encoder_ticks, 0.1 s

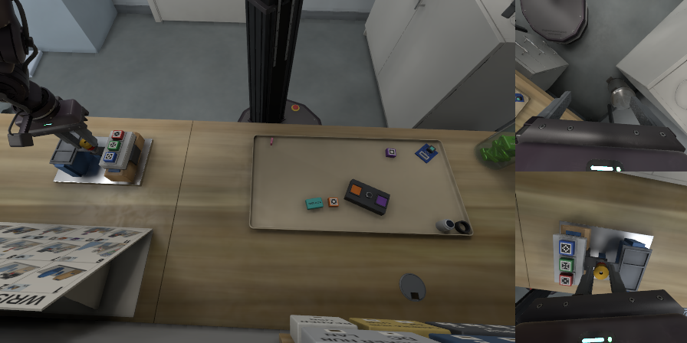R joints 30 115 -114 81 -9 31 -78, 4 -705 854, 0 1 -100, -44 -90 -1, 27. L joints -30 116 12 108 -63 15 121, 410 421 976, 0 0 -100, 0 100 0, 110. Torso joints 769. Base. Camera 512 -553 1353, -33 26 -91, 61 79 0
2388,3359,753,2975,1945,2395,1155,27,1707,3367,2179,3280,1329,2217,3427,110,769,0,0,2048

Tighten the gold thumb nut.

2450,3371,736,2975,1892,2387,1355,0,1707,3367,2179,3279,1329,2217,3427,110,769,0,0,2048
